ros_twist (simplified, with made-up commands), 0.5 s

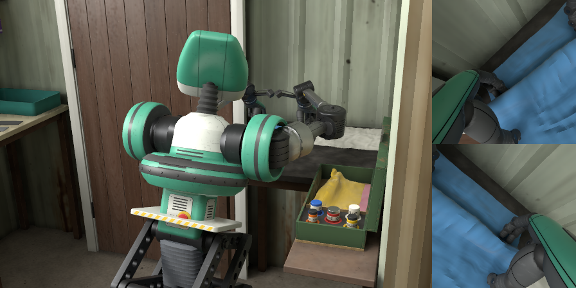R 766 -112 796, -4 0 -100, 99 14 -4, 60, tips 15 9 124, 24 86 126, 7 82 125, -10 40 66, -21 39 60. L 749 77 797, -4 0 -100, -100 1 4, 61, tips 15 -9 124, 23 -85 125, 6 -85 125, -10 -40 66, -21 -39 59. Base. Camera -1193 -709 1487, 84 43 -34, 44 -90 -3

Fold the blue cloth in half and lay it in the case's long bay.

right_twist: {linear: {x: -0.017, y: 0.000, z: -0.001}, angular: {x: 0.00, y: 0.00, z: 0.00}}
right_gripper: {position: 0.059}
right_thumb: {thumb_x: 0.000, thumb_y: 0.000, thumb_z: 0.000}
right_index: {index_x: 0.000, index_y: 0.000, index_z: 0.000}
right_middle: {middle_x: 0.000, middle_y: 0.005, middle_z: 0.001}
right_ring: {ring_x: 0.000, ring_y: 0.000, ring_z: 0.000}
right_little: {little_x: 0.000, little_y: 0.000, little_z: 0.000}
left_twist: {linear: {x: -0.016, y: -0.002, z: -0.001}, angular: {x: 0.00, y: 0.00, z: 0.00}}
left_gripper: {position: 0.060}
left_thumb: {thumb_x: 0.000, thumb_y: 0.000, thumb_z: 0.000}
left_index: {index_x: 0.000, index_y: 0.000, index_z: 0.000}
left_middle: {middle_x: 0.000, middle_y: 0.000, middle_z: 0.000}
left_ring: {ring_x: 0.000, ring_y: 0.000, ring_z: 0.000}
left_little: {little_x: 0.000, little_y: 0.000, little_z: 0.000}
cmd_vel: {linear: {x: 0.000, y: 0.000}, angular: {z: 0.000}}
